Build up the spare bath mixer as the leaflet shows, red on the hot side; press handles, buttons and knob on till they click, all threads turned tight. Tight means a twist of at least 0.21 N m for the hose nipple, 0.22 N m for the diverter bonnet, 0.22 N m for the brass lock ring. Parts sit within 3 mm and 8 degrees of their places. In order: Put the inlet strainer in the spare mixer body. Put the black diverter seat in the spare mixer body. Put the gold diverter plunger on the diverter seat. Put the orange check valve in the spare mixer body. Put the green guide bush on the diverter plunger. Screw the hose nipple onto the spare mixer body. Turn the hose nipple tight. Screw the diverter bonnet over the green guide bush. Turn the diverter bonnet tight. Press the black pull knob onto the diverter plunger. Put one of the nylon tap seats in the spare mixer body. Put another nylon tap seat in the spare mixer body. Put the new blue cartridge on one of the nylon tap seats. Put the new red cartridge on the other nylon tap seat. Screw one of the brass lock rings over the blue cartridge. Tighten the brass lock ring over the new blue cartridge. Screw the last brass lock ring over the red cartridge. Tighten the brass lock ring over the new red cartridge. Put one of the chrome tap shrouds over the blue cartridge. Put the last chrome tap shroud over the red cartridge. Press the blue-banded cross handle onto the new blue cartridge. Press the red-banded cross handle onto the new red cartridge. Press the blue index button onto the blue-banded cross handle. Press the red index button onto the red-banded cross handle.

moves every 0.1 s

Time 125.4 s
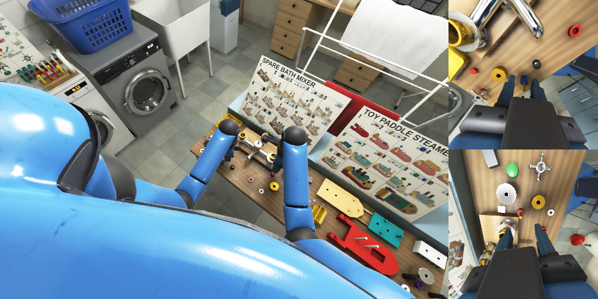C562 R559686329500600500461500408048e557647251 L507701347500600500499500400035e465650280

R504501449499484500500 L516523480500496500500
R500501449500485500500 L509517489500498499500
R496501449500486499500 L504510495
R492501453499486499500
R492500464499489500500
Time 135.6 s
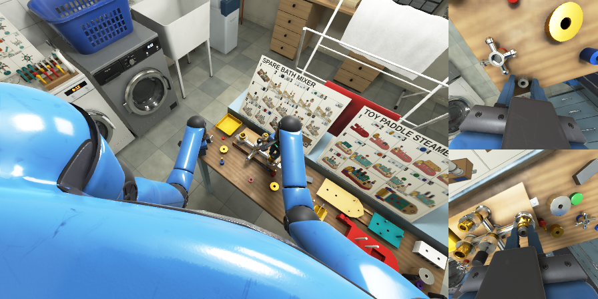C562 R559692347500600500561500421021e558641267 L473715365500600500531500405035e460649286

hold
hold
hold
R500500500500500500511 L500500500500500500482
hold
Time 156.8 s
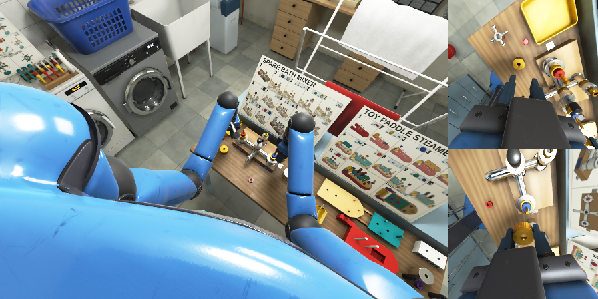C562 R563678338500600499570500572040e559643263 L505684366500600500598500519032e472645297

R490492524501485500500 L489510494
R491502518500489500500 L496505498
R494506510500493500500
R497503504
hold
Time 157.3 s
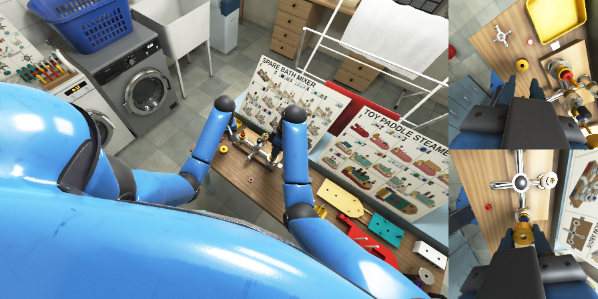C562 R559678347501600500555500583040e557640269 L502687365500600500598500519032e470646294

hold
hold
hold
R501502501500500501500
R502505502
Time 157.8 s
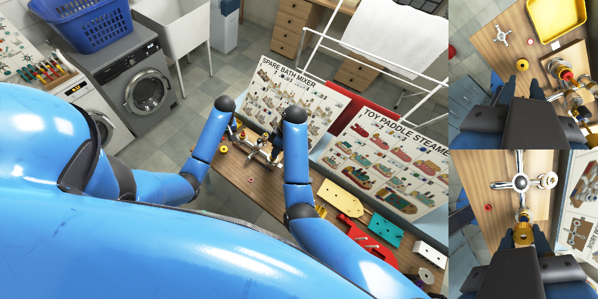C562 R559678347500600500555500583040e558640269 L502687365500600500598500519032e470646294

R502506501
R501507500
R500511499
R499514500
R499516500
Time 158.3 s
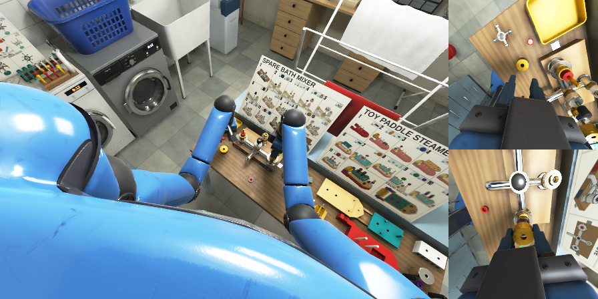C562 R559685347500600500555500583040e558640269 L502687365500600500598500519032e470646294

R500516500
R500516500
R500515499
R500511499
R500506500
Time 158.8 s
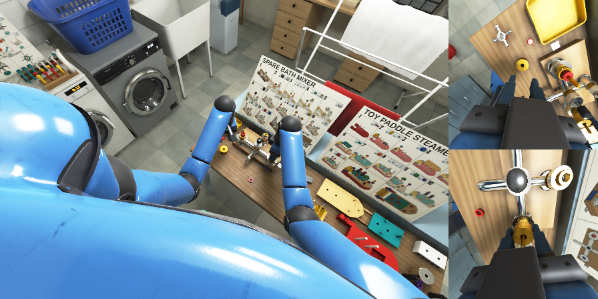C562 R559692347500600500555501583040e558641267 L502687365500600500598500519032e470646294

hold
R500501500
hold
hold
R500501500500522500500
R500501500500544500500
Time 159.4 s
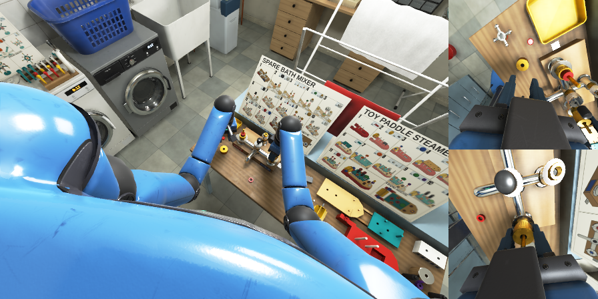C562 R559693347500600500573501569040e558641268 L502687365500600500598500519032e470646295

R500501500500551500500
R500501500500552500500
R500501500500552500500
R500501500500552499500
R501501500500552499500
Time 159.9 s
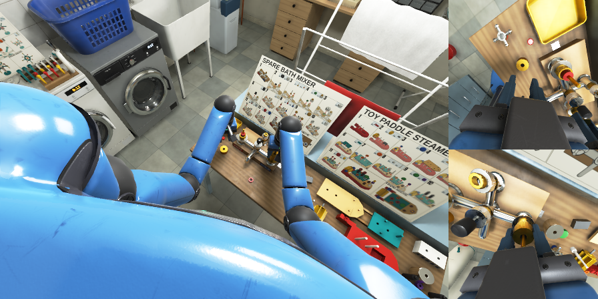C562 R559693347499600500597501477040e558641268 L502687365500600500598500519032e470646294

R501501500500552499500
R501501500500553499500
R501501500500553499500
R501501500499552499500
R501501500499552499500
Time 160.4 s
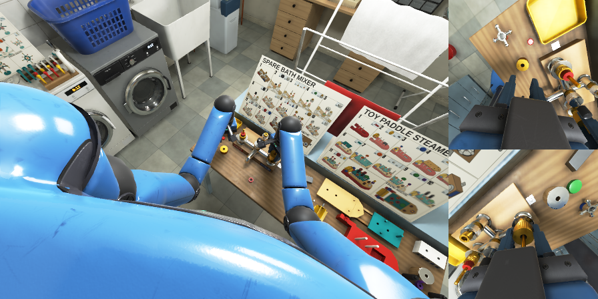C562 R559693347499600500534500406040e558641267 L502687365500600500598500519032e470646295

R501501500499552499500
R501501500499552500500
R501501499499552500500
R501501499499552500500
R501501499499552500500
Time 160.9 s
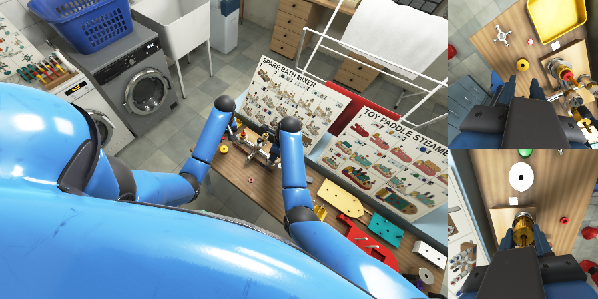C562 R559693347500600500440500420040e558641267 L502687365500600500598500519032e470646294

R501501499499552500500
R501501499499552500500
R501501499499548500500
R501501499499529500500
R501501499499510500500
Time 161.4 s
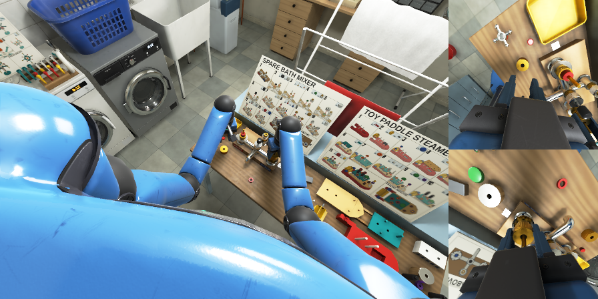C562 R559693347500600500401500484040e558641267 L502687365500600500598500519032e470646294

hold
hold
R500500500500500500500
hold
hold
hold
R500499500
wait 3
R500499500500500500510
R500500500500500500508
hold
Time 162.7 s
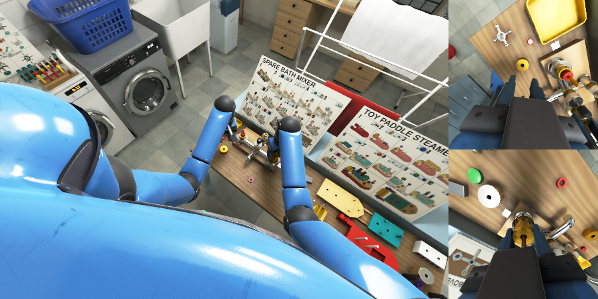C562 R559693347500600500401500485040e558641267 L502687365500600500598500519032e470646294

hold
hold
R500500499499485500500
R500501499499463500500
R501501499499450500500
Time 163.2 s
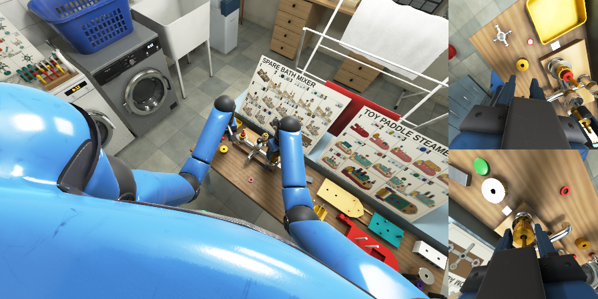C562 R559693347500600500409500459048e558641268 L502687365500600500598500519032e470646294

R501500499500445500500
R500499499500443500500
R500500500500442500500
R500500500500442500500
R500500500500442500500
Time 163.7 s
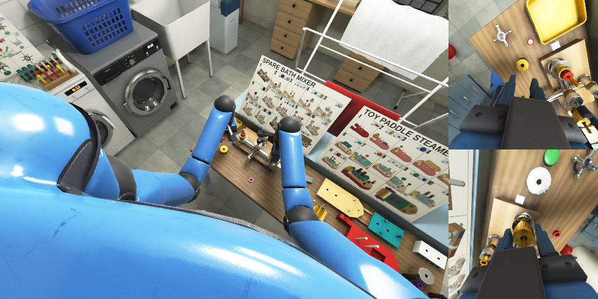C562 R559693347501600500494500400048e558641267 L502687365500600500598500519032e470646294

R500500500500441499500
R500499500500442499500
R500499500500442500500
R500500500499442500500
R500500500500442500500
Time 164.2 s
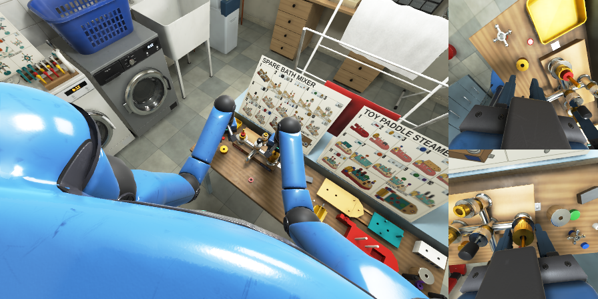C562 R559693347501600501587500451048e558641267 L502687365500600500598500519032e470646294

R500499500500442500500
R500500500500442499500
R499500500500442499500
R499500500500442500500
R500499500500442500500
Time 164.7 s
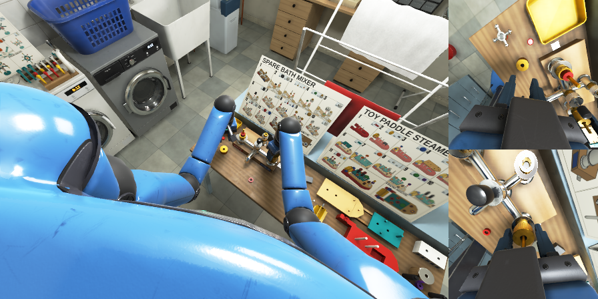C562 R559693347500600502582499557048e558641266 L502687365500600500598500519032e470646294

R500499500500442500500
R500500499500442500500
R500500499500441499500
R500500500500442499500
R500499500500442500500
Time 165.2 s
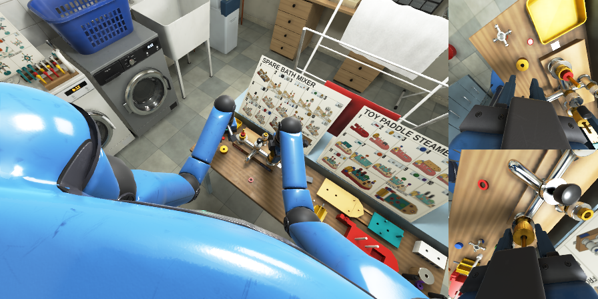C562 R559693347499600501485499599048e558641267 L502687365500600500598500519032e470646294

R500499500500442500500
R500500500500453499500
R500500499500476500500
hold
R500500500500500500500
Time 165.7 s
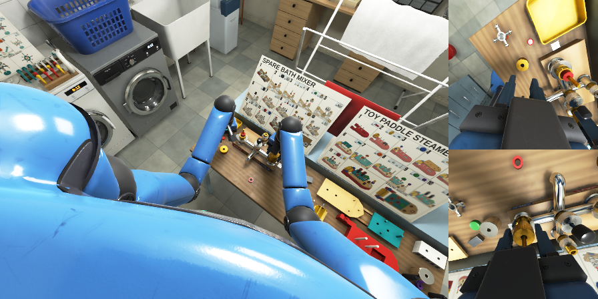C562 R559693347499600500427499569048e558641267 L502687365500600500598500519032e470646294

R500500500
R500500500500500500481
hold
hold
hold
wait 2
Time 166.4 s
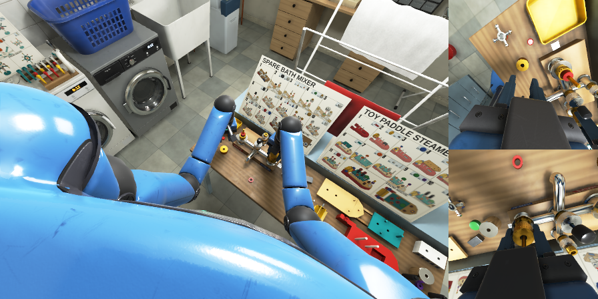C562 R559693347499600500427499569041e558641267 L502687365500600500598500519032e470646294

R500499499500511500500
R500499499500532500500
R500499499499548500500
R500499499499553500500
R500499499499553500500
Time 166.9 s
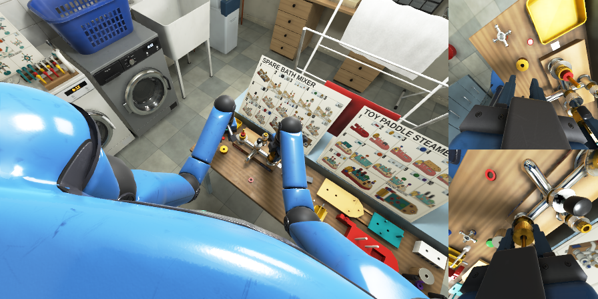C562 R559693347499600501482499598041e558641267 L502687365500600500598500519032e470646294

R500499499499554500500
R500499500498554500500
R500499500498554500500
R500499500499554501500
R500499500499553501500
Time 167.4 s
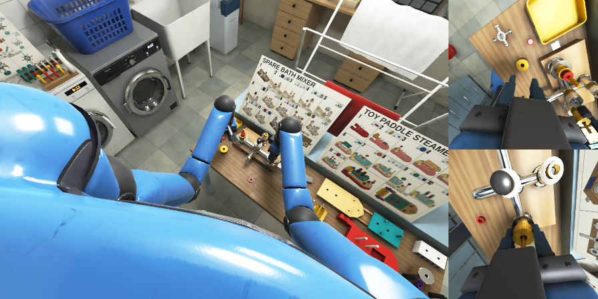C562 R559693347499600500576500565041e558641267 L502687365500600500598500519032e470646294

R500499500499553501500
R500499500499554501500
R500499500499554501500
R500499500499554501500
R500499500499554501500
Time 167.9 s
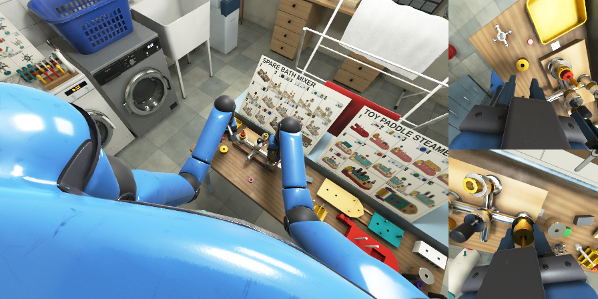C562 R559693347499600500595501469041e558641267 L502687365500600500598500519032e470646294

R500499500500554501500
R500499500500554501500
R501499500500553501500
R501499500500553500500
R501499500500554500500
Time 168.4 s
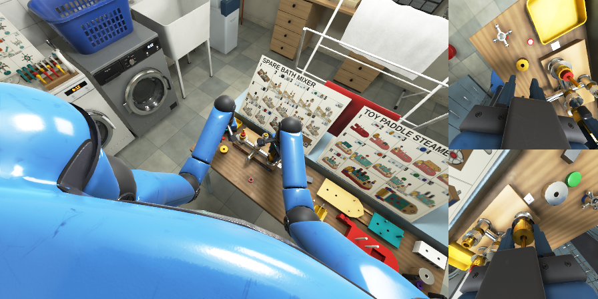C562 R559693347498600500522501403041e558641267 L502687365500600500598500519032e470646294

R501499500499554500500
R501499500499554500500
R501499500499554500500
R501499499499554500500
R501500499499553500500
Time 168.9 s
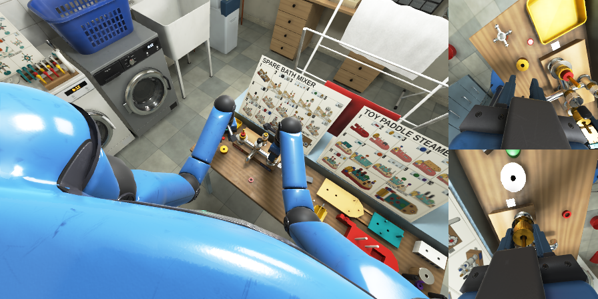C562 R559694347499600501427500431041e558641267 L502687365500600500598500519032e470646294

R501500499499553501500
R501499499499544501500
R501499499499522501500
hold
hold
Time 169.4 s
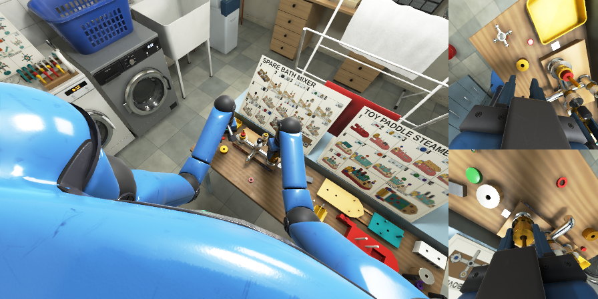C562 R559694347499600501401499485041e558641267 L502687365500600500598500519032e470646294

R500499499499500501510
R500499499499500501508
hold
hold
R500500499500497500500
R500500500500477500500
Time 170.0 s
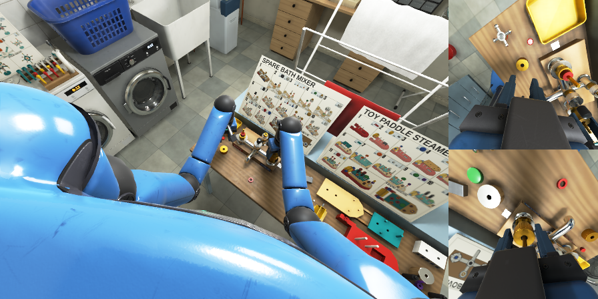C562 R559693347499600501402499478049e558641267 L502687365500600500598500519032e470646294

R500500500500455500500
R500500500500445499500
R500500499500442499500
R500500499500442500500
R500500500500442500500
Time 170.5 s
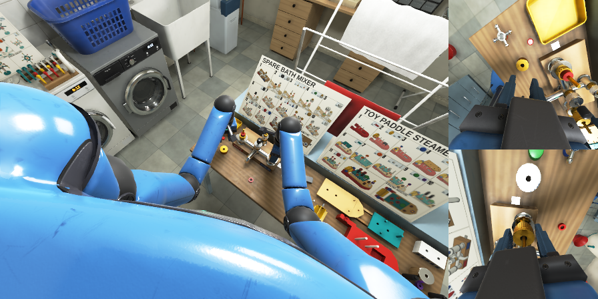C562 R559694347500600500472500404049e558641267 L502687365500600500598500519032e470646294

R500500500500442499500
R500499500501442499500
R500499500500442500500
R500500500500442500500
R500500500500442499500
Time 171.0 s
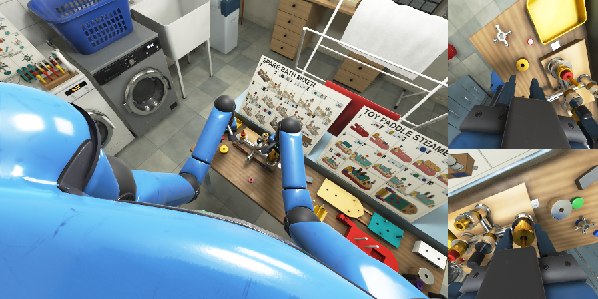C562 R559693347500600501566501425049e558641267 L502687365500600500598500519032e470646294

R500500500500442499500
R500499500500442500500
R500499500500442500500
R499500500501442499500
R499500500501442499500
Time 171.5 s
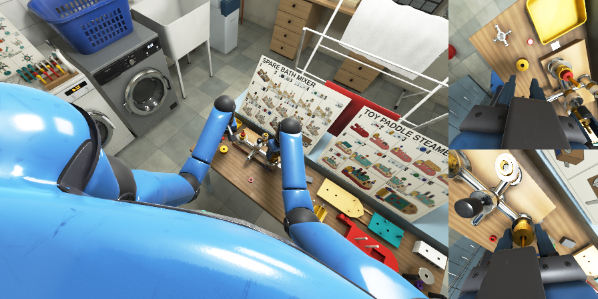C562 R559694347500600502597500526049e558641266 L502687365500600500598500519032e470646294

R500500499500441499500
R500499500500442499500
R500499500500442499500
R500500500500442499500
R500500500500442500500
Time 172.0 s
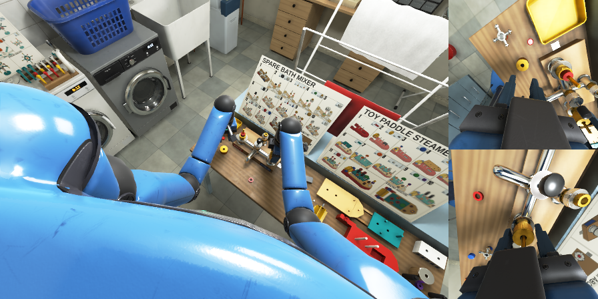C562 R559694347499600502508498600049e558641266 L502687365500600500598500519032e470646294

R500499500500442500500
R500499499501442499500
R500500499501444499500
R500500500500464500500
R500500500500487500500
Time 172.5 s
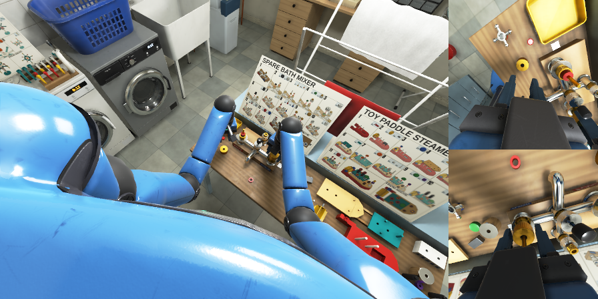C562 R559693347498600501428498570049e558641267 L502687365500600500598500519032e470646294

hold
hold
R500499500500501500481
hold
hold
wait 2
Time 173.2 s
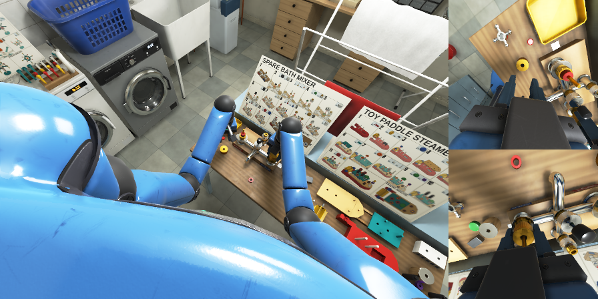C562 R559693347498600501428498570041e558641267 L502687365500600500598500519032e470646294

hold
R500500500500502500500
R500500500500521500500
R500500500499542500500
R500500500499551501500
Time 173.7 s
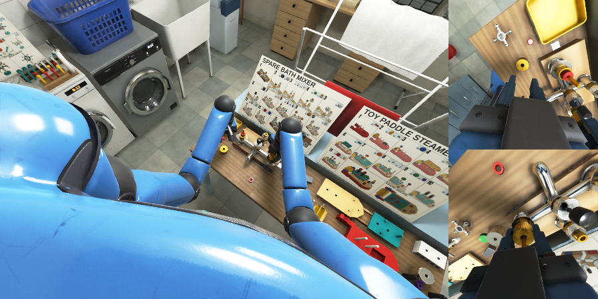C562 R559693347499600501464498593041e558641267 L502687365500600500598500519032e470646294

R500500500499553501500
R500500500499554501500
R500500500499554500500
R500500500499554500500
R500500500499553501500
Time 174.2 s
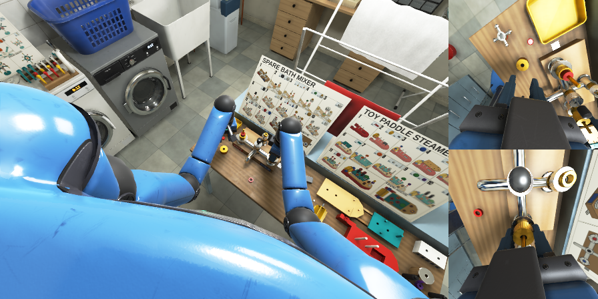C562 R559694347499600502561499579041e558641267 L502687365500600500598500519032e470646294

R500500500499553501500
R500500500499554501500
R500500500499554502500
R500500500499554502500
R500500500499554502500
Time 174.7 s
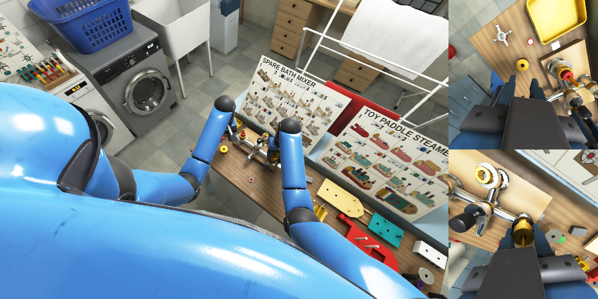C562 R559694347500600501599500488041e558641267 L502687365500600500598500519032e470646294

R500500500499553502500
R500500500499553502500
R500500500500554502500
R500500500500554501500
R500500500500554501500
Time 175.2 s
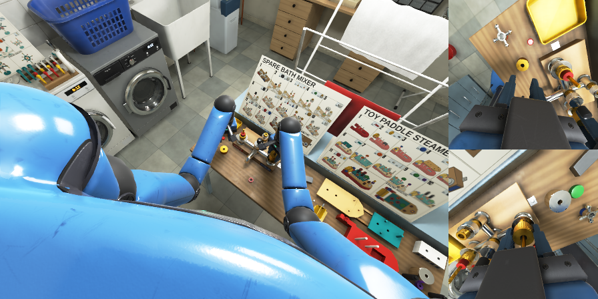C562 R559694347499600501541501409041e558641267 L502687365500600500598500519032e470646294

R500500500500554502500
R501500500500554502500
R501500500500553501500
R501500500500553500500
R501500500499554500500
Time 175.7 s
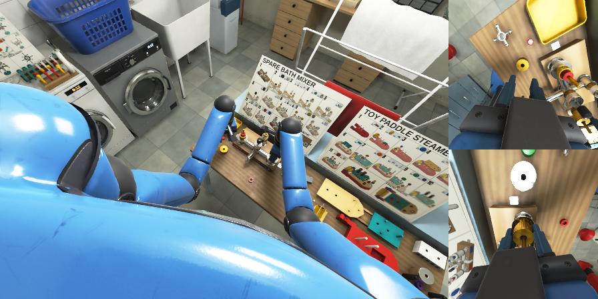C562 R559694347499600501443500418041e558641267 L502687365500600500598500519032e470646294

R500500500499554501500
R500500500499554501500
R500500500499551501500
R500500500499533501500
R500500500499512501500
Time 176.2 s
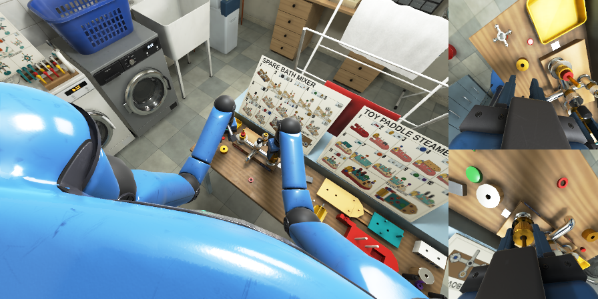C562 R559694347499600502401500483041e558641267 L502687365500600500598500519032e470646294

hold
hold
R500500500500500501510
R500500500500500501507
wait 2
R500499499500489501500
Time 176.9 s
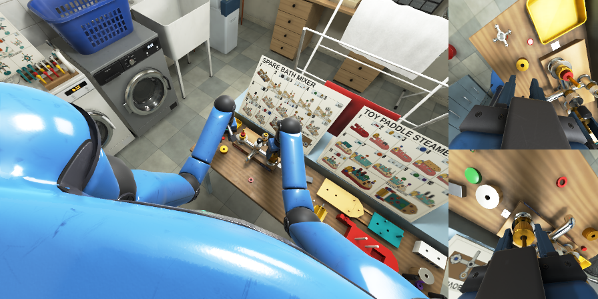C562 R559694347499600501401499485048e558641267 L502687365500600500598500519032e470646294

R500499499500465500500
R500500499500448499500
R500500500500443499500
R500500500500442499500
R500500500500442499500
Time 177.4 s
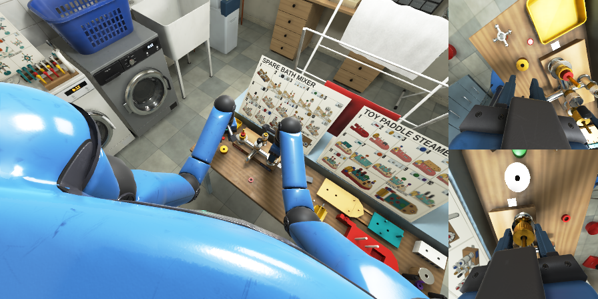C562 R559694347499600501441500419048e558641267 L502687365500600500598500519032e470646294

R500500500500442500500
R500499500500442500500
R500499500500442499500
R500500500500443499500
R500500500500442499500
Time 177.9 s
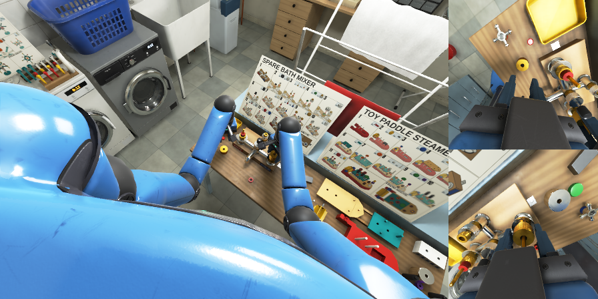C562 R559694347500600500556500417048e558641267 L502687365500600500598500519032e470646294

R500499500500442499500
R500500499500442500500
R500500499500442500500
R500500500501442499500
R500499500501443499500
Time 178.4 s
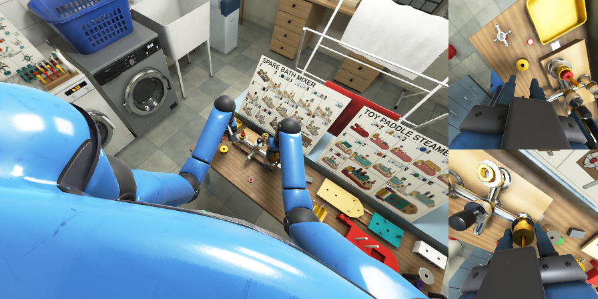C562 R559694347500600502599499514048e558641266 L502687365500600500598500519032e470646294

R500499500500443499500
R500500500500442499500
R500500500500442499500
R500500500500442499500
R500499500500442499500
